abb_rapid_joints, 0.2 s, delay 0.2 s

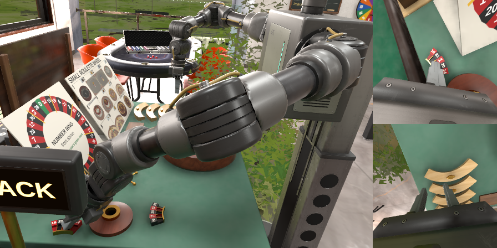R joints 101 56 -115 112 -73 0 -38, 458 -399 117, 0 0 -100, -2 100 0, 41. L joints 85 47 -122 83 -24 -19 -96, 666 399 25, 58 -3 -82, -51 -79 -33, 0. Torso joints 751. Base. Camera 387 861 557, 1 -89 -45, -100 -4 6
T_ROB_R: MoveAbsJ [101.5,56.5,-115.0,111.5,-73.2,0.4,-37.5], vmax, fine, tool0;
T_ROB_R: g_MoveTo 40.7;
T_ROB_L: MoveAbsJ [85.2,47.0,-121.9,83.4,-24.3,-18.5,-95.7], vmax, fine, tool0;
T_ROB_L: g_MoveTo 0.0;
Set_torso [750.7];
Set_base [0.0,0.0,0.0];

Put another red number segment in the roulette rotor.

T_ROB_R: MoveAbsJ [101.5,56.5,-115.0,111.6,-73.2,0.3,-37.5], vmax, fine, tool0;
T_ROB_L: MoveAbsJ [86.8,47.8,-121.6,85.0,-26.4,-18.5,-95.0], vmax, fine, tool0;
T_ROB_L: g_MoveTo 0.8;
